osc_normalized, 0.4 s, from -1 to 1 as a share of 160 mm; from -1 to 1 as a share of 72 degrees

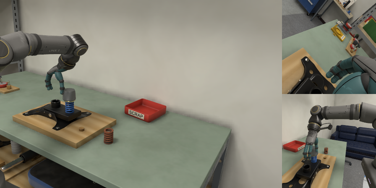R 521 190 150, 0 -1 -100, 5 100 -1, 63, tips 21 0 104, 18 75 105, 3 75 106. Base. Camera -194 -507 493, 86 38 -34, 43 -90 7

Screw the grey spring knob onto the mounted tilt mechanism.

[0.118, -0.158, -0.007, -0.002, 0.001, 0.109, -0.41, -0.027, 0.012, -0.007, 0.000, 0.000, 0.000, 0.000, 0.000, 0.000, 0.000, 0.000, 0.000]
